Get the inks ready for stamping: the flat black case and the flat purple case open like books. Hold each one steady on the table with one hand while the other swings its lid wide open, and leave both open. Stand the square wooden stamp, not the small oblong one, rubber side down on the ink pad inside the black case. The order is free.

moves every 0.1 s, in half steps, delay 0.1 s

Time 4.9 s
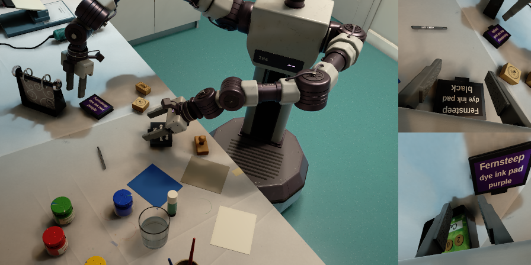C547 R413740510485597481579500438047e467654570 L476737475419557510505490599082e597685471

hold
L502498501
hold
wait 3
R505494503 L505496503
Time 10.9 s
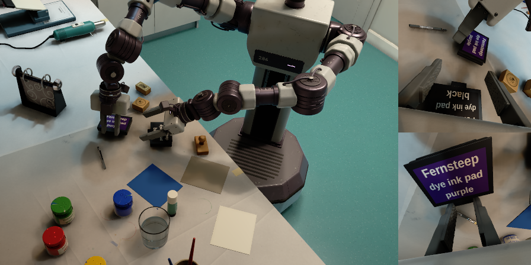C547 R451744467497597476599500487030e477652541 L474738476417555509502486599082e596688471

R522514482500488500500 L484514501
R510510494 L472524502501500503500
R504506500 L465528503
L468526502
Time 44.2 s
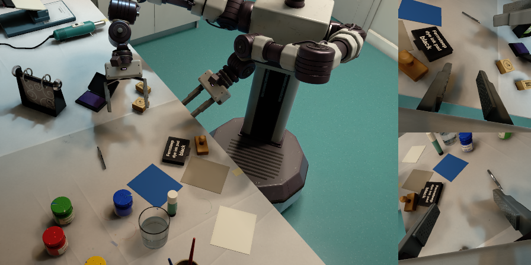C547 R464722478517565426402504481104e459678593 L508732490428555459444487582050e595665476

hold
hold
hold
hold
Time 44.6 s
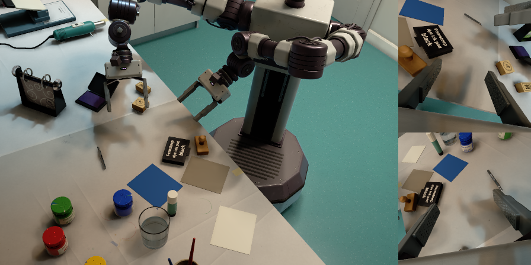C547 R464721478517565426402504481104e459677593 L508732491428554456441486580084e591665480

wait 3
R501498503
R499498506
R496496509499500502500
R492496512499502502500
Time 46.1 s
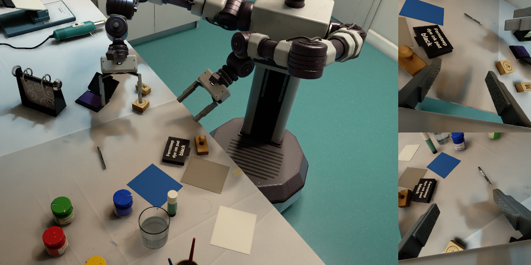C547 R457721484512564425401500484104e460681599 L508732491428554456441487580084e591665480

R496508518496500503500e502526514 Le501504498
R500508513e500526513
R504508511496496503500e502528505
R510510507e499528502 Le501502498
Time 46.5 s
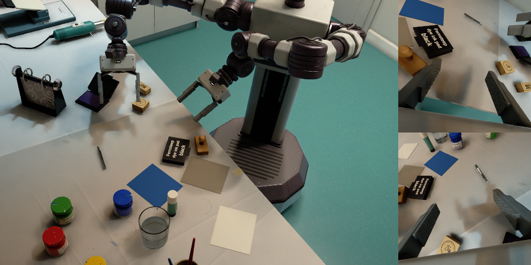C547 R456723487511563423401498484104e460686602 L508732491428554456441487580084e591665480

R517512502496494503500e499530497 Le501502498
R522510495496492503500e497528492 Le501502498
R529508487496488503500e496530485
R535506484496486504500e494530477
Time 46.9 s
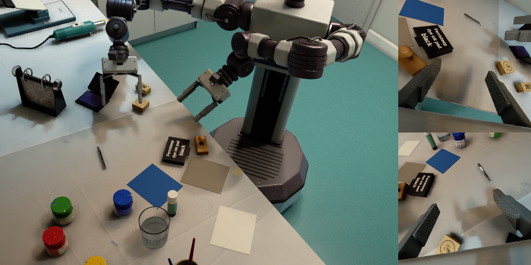C547 R458725487513562422402495480104e460694602 L508732491428554456441487580084e591665480

R538504481497486505500e494526472
R543502476496484507500e493526465
R545496473498482508500e494520462
R547494472497482510500e494516459
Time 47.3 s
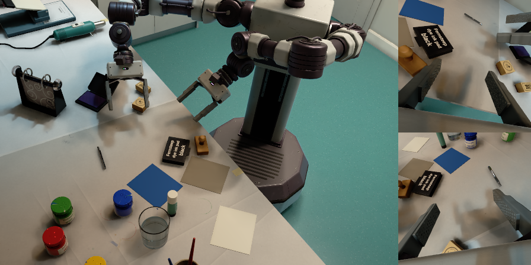C547 R464726484518561423404492472104e459697598 L508732491428554456441487580084e591665480

R548490470497482510500e494512457
R547488472496482512500e494508457
R545484471498480513500e495498455
R542482474499482515500e495490455
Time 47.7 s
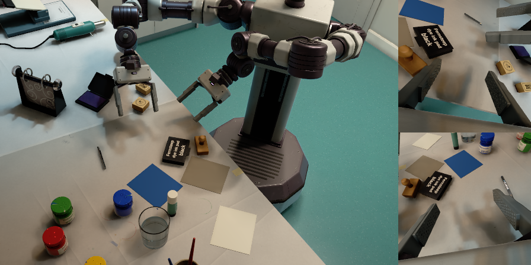C547 R472725478523561424409486461104e458699590 L508732491428554456441487580084e591665480

R541482476499482515500e497492456
R537482478499484515500e498492459
R534482481497486514500e498486468
R529480486499486515500e501484471
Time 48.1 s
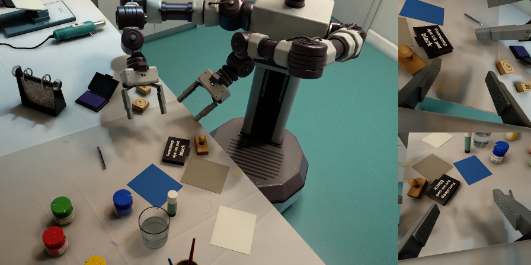C547 R480723473526563427416477451104e458697583 L508732491428554456441487580084e591665480

R526482488500488513500e501480476
R523484489500490513500e501480476
R518486491499492511500e501486480
R514486494500492509500e500486482
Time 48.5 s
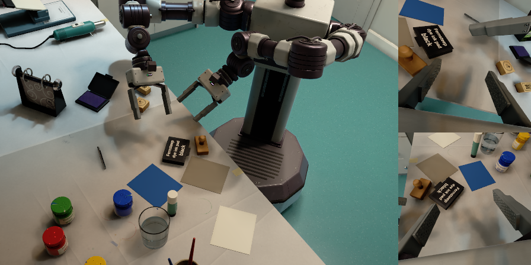C547 R484720470526565428422470445104e457693578 L508732491428554456441487580084e591665480

R511490496501494507500
R508492497499496506500
R507494499
R504496500
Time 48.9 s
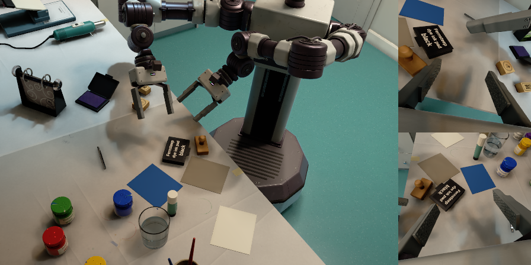C547 R486718469525566429427466441104e458691575 L508732491428554456441487580084e591664480

hold
hold
R508502497506496505500
R515508492513490511500
R529518483524480519500e513468415
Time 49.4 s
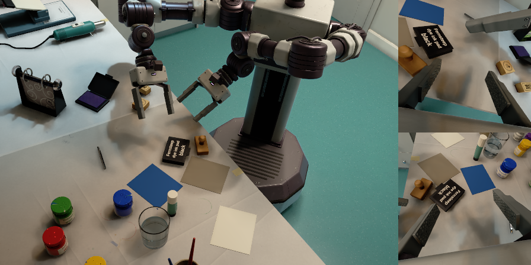C547 R486718469525567430427465441104e458691574 L508732491428554456441487580084e591665480

R538528477535474524500e524444389
R545534471543468530500e539422367
R549540473548464535500e559408357
R553546475550462538500e581400355
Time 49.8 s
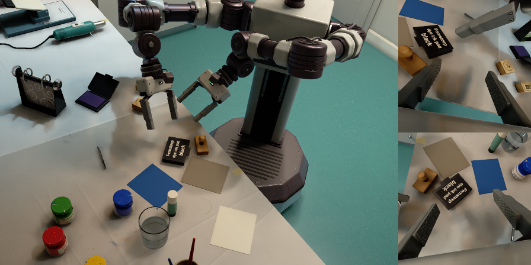C547 R492723465525582449443470424104e461682555 L508732491428554456441487580084e591665480

R554552480550462538500e603402355
R554552482547464536500e618414364
R548550488542468532500e622438379
R538536492531476527500e606460407
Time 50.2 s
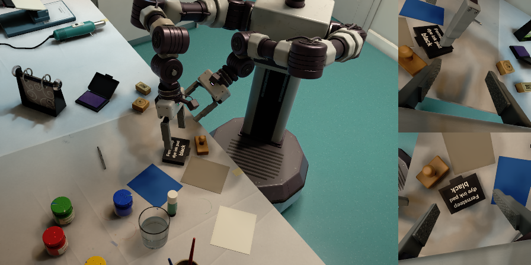C547 R502733460512598483470487406104e479664529 L508732491428554456441487580084e590665480

R527524495521484517500e580474437
R512512499511492510500
R504504500
hold
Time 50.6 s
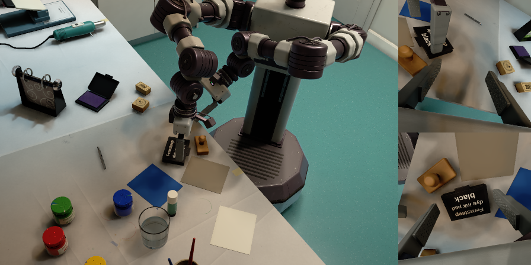C547 R507738458501600500482500402104e494658516 L508732491428554456441486580084e590664480

hold
hold
R504506502
R503512504
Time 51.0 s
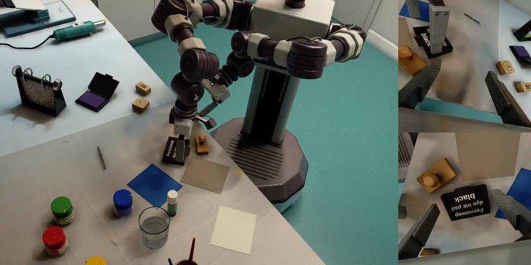C547 R507739458500600500483500402104e495658516 L508732491428554456441487580084e590664480

R503522504e498506499
R503526504498500499500e497502501
R503526504e498504499
R501520503e499506497
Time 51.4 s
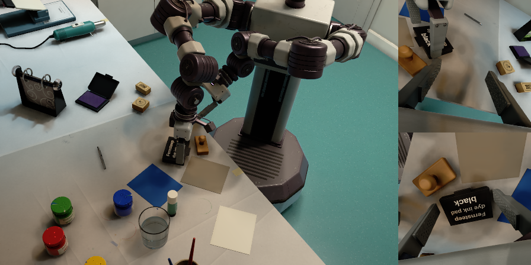C547 R508743459500600500483500402104e494658516 L508732491428554456441487580084e590664480

R502514501e504502496
R502508501e506498496
R504502502
hold
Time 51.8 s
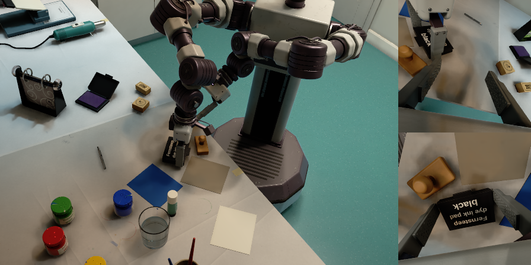C547 R507746459500600500483500402104e494658516 L508732491428554456441487580084e590665480

hold
R502498501500500500485
hold
hold
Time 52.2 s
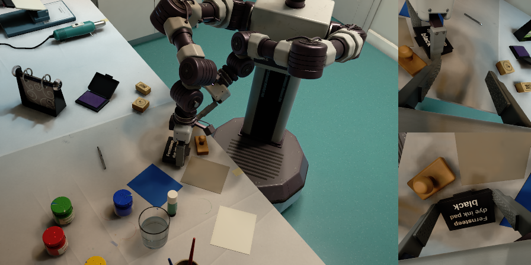C547 R508746459501600500483500402098e494658516 L508732491428554456441487580084e590665480

hold
hold
hold
hold
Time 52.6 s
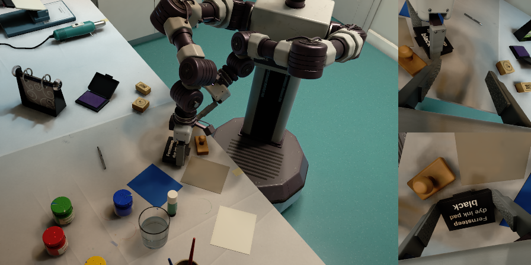C547 R508746459501600500483500402097e494658516 L508732491428554456441487580084e590665480

hold
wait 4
R498494504500502500500
R492490507500506500500
R480484513500516500500e493490510
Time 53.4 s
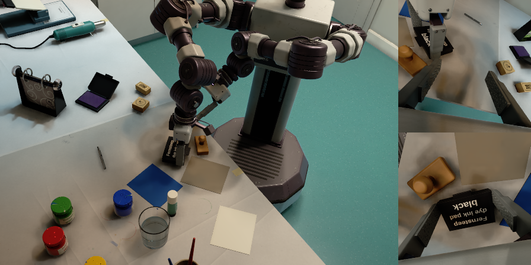C547 R507745459501600500481500402097e494658517 L508732491428554456441486580084e590665480

R466482519500528500500e489484517
R452482525500542500500e480488523
R441488529499552502500
R438494530499558502500 L500500500
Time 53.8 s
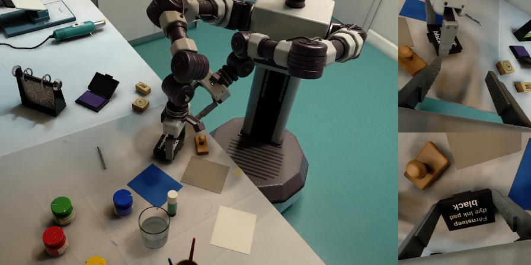C547 R500743462501600500463500407097e491656520 L508732491428554456441487580084e590665480

R439500528502560501500 L495502497
R446504524500558500500 L484510488
R452508521500552500500e483504516 L468518480502500501500
R464510518499540502500e489500513 L456526472
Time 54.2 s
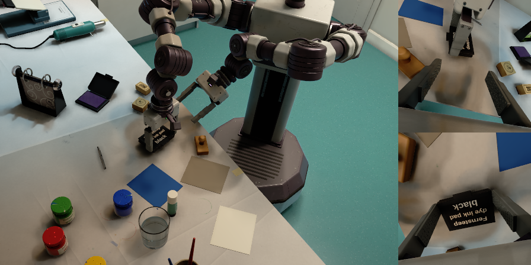C547 R489743467500600499431500428097e485657525 L506734489428554456441487580084e590666480

R476510513501528503500 L449526468
R489508508500516500500 L447528467e494534495
R498506504500506500500 L448528470
L453524473
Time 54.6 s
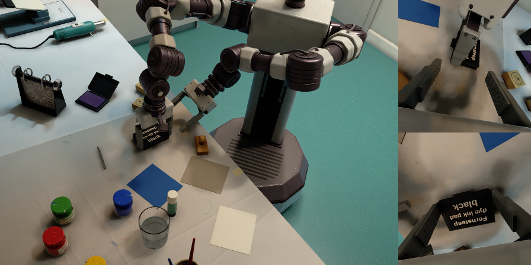C547 R484746469500600500420500440097e483658528 L496739483428554456441486579084e590673478

L461520476
L470516479
L477512484
L483510489
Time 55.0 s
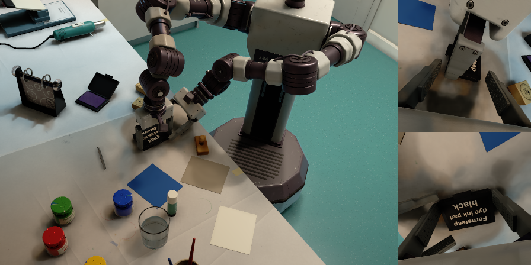C547 R484746469500600500420500440097e482658528 L488743478428554456441486579084e588677478

L490506493502500501479
L495502497
hold
L502498501
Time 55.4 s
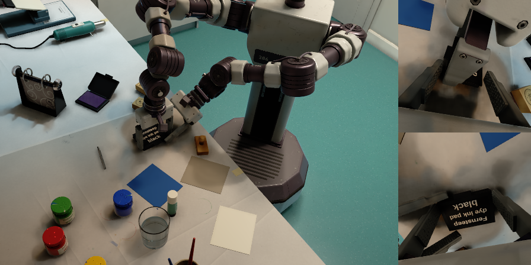C547 R484746469500600500420500440097e482658528 L486745476428554457441485579073e587679479

hold
hold
hold
L504498502498500499490
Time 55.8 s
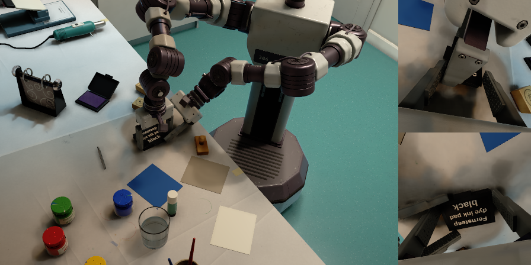C547 R484746469500600499420500440097e482658528 L486745477428554457441485579069e587679479

hold
hold
hold
L504498502500500500500
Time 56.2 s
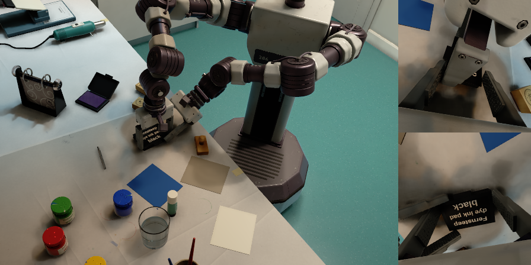C547 R484746469500600499420500440097e482658528 L486745477428554457441485579069e587679479

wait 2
R501496503 L504500502
R501494503501500498500 L502502501
R502490501 L502504501503500499500
R504486502504500497500 L502508501
R505482503504500496500 L502512501505500498500
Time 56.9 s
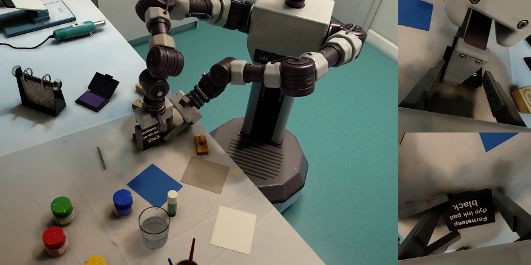C547 R484746469500600500420500440097e482658528 L486745477428554457441485579069e587679479

R505478503 L502516501505500498500
R507474504504500493500 L502518501508500497500
R508472502 L502522501
R510472503504502491500 L502526501509500495500
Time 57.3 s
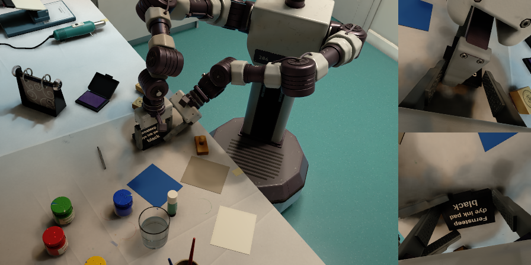C547 R484745469501600500420501440097e483658528 L485744477428554458441484579069e587679478

R510476503
R509484504
L499526502
hold
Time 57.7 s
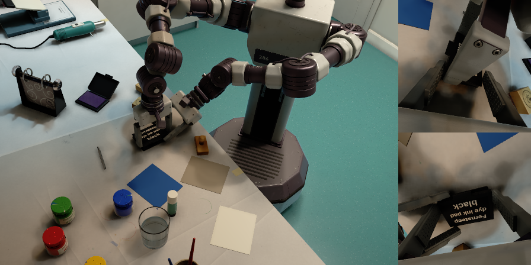C547 R484743469503600500420502440097e483657528 L485745476428555458441483579070e588679478

hold
hold
R509490504500500496500 L501522503504500496509
R508488506495500493500 L501520503
R505484507485500490500 L504514502501500498500
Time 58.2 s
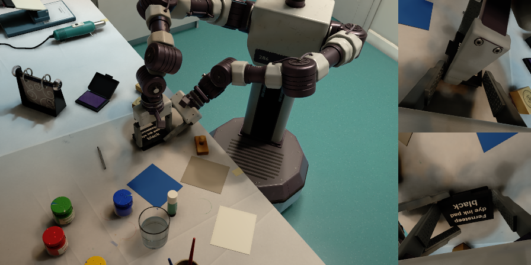C547 R484743469503600500420502440097e483657528 L485745476428555458441483579070e588679478

R502482510478500487500 L504506502498500499506
R501480512473500482500 L505502503496500500500
R498480513472500480500
R496478513472500480500 L504500500
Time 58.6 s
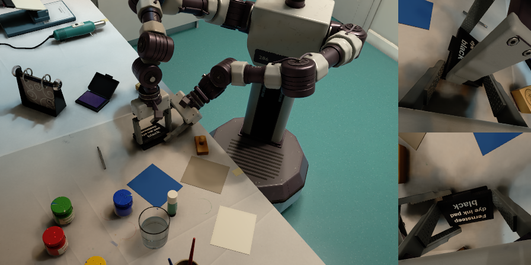C547 R484740469511598485420500440097e474658540 L486745477428554457441485580072e587680478

R494478513470500479500
R493478514472500480500 L505500498
R493480514474500480500 L505500498498498499500
R493484514481500484500
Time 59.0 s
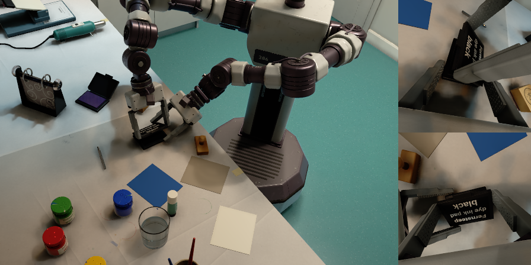C547 R483737471524591466420499441097e465665557 L485745477427554458442485580072e588679478

R495488511487500489500 L506502496498496499531
R496492507496500496500 L507502495
L508500497498498499500
L510494503498504499500
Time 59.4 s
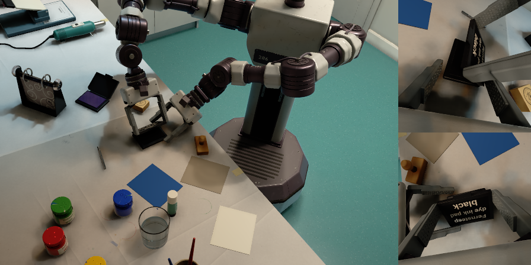C547 R482735473531585457419500441097e461670566 L486745477427554457442485580081e588679478

R502500501 L513486511501512498500
L514480518501520498500
L514476525502526501500
L514482527500532500500
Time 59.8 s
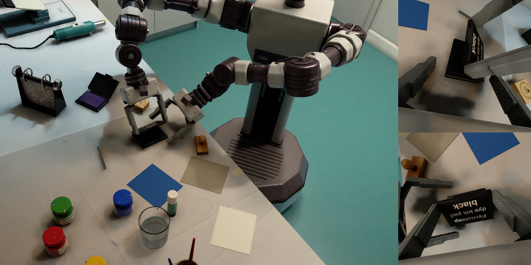C547 R482735473531585458420500441097e461670565 L487743479425554462447486583104e591677476

R504496502 L514490525500536500500
L514492522500538500500
L512494521502536501500e542502474
L510498516502526501500e529502483
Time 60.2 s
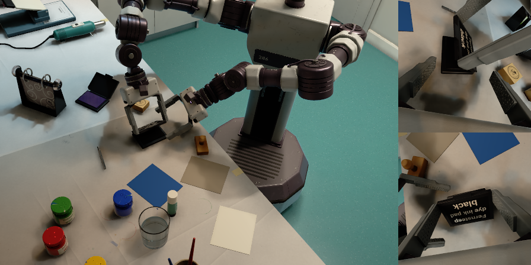C547 R482735473531585458420500441097e461670565 L489741483419554478466486593104e599675471

L506506510500516500500
L504510506
L503514504
L502508501
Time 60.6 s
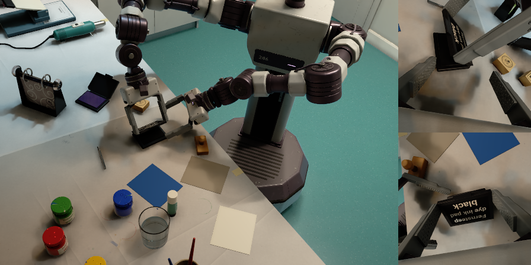C547 R482735473531585458420500441097e461670565 L490742485417555489478486597104e603676468

hold
hold
hold
L504492502
L504486502
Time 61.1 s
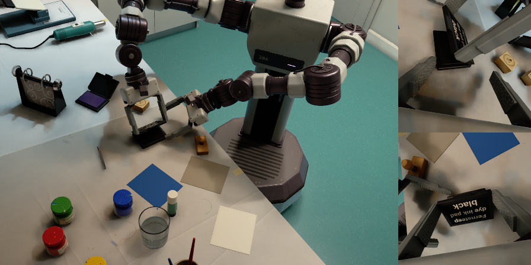C547 R482735473531585458420500441097e461670565 L490743485417555489478486596104e603677468

L499484506
L496488509
L496498509499502502500
L498506504
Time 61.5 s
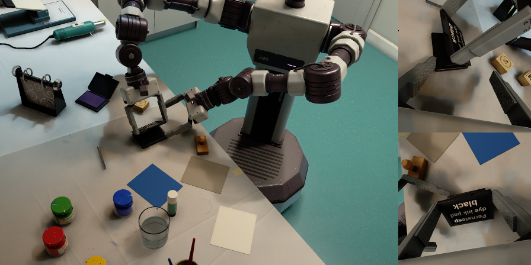C547 R482735473531585458420500441097e461670565 L490741487417554489478486597104e602675469

L502512501
R502498501498500499507 L502512501
R500496504495500497500
R499496506488500492500
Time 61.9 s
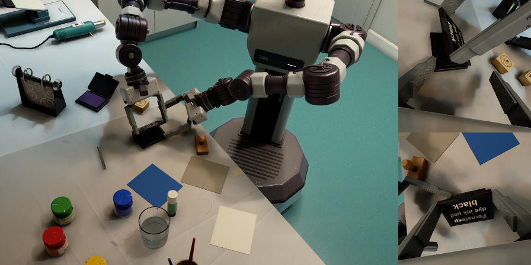C547 R482735473532585457419500441097e461670565 L489742486416553489479486597103e602677469

R497494510482500487500
R494492513476500481500 L503508504504500497500
R493488514473498478500
R491486518470498479500
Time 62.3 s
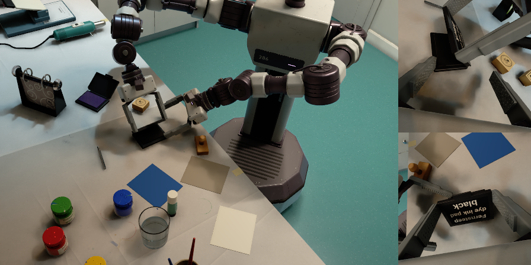C547 R481734474539575446419500441097e459675574 L489742487416553489479487597103e602677469

R487486522477498484500 L504508502
R484488528483500489500
R480490531492500494500
R480496532
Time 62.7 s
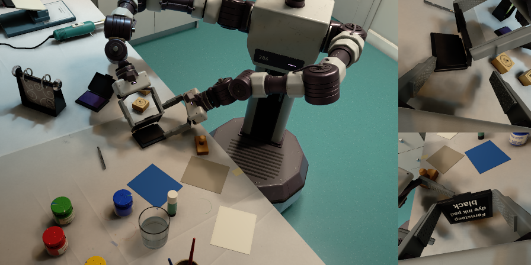C547 R478732478547561436419500441098e458683585 L489742487416553489479487597103e602677469

R477498533
R478502531
R482506527
R488506519
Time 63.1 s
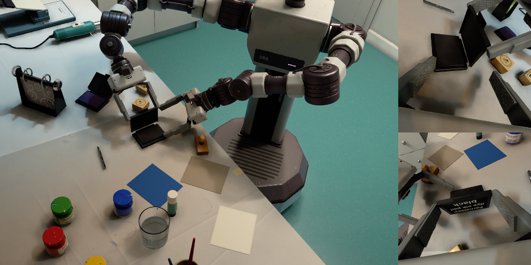C547 R474731484547560435419500441098e458685591 L489742487416553489479487597103e602677469

R495506511
L504508500
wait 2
R497506505
R494510513
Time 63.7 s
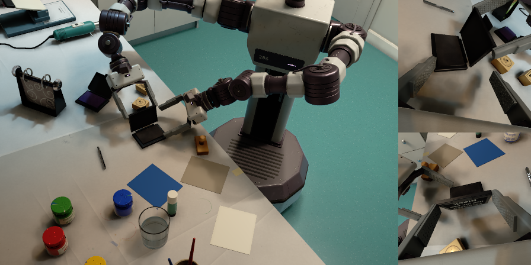C547 R473731485547560435419499441097e458686593 L489742487416553489479487597103e602677469

R488516521
R485522526
R484528528
R485532526
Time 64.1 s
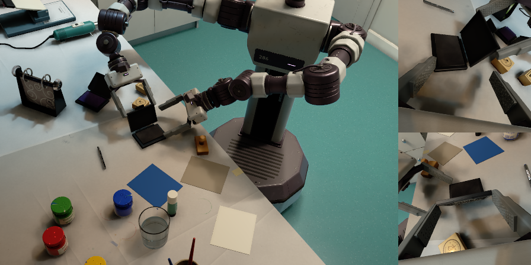C547 R471733488547560435419499441098e459687595 L489742487416553489479487597103e602677469

R488530519
R494526513
R499518506
hold
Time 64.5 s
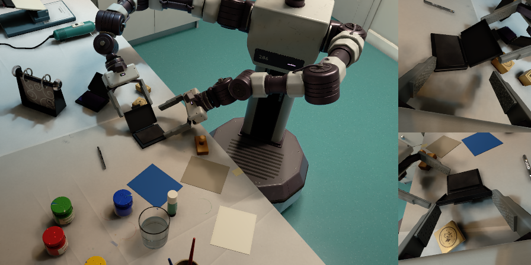C547 R468737492547560435420498441098e459689598 L489742487416553489479487597103e602677469

hold
hold
R505504498504500500510
hold
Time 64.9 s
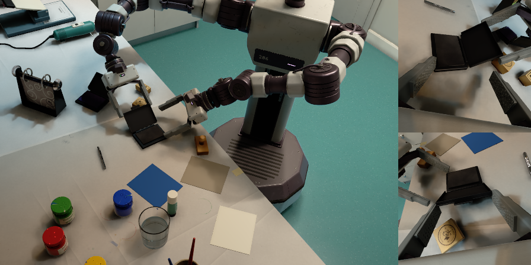C547 R467737493547560435420498441097e459689598 L489742487416553489479487597103e602677469

hold
hold
hold
L504508502
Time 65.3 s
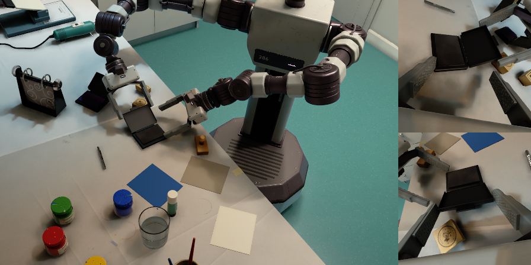C547 R468738492547561436420500441104e459689597 L489742487416553489479487597103e602677469

R502496501
R498492504
R496486507
R494478513502502501500 L505504503
R491472518504504500500 L507500504
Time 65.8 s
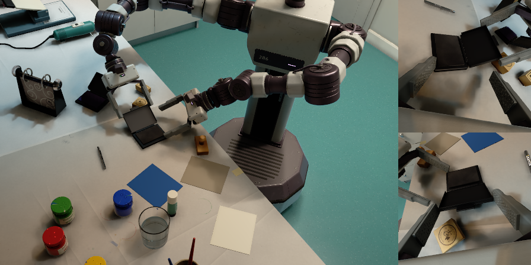C547 R467737493547561436420500441104e459689598 L489742487416553489479487597103e602677469

R493466523510512498500 L512488508
R496466527518520500460 L521474512
R503472530527530500500 L531458518
R509480531535540502500 L546450520
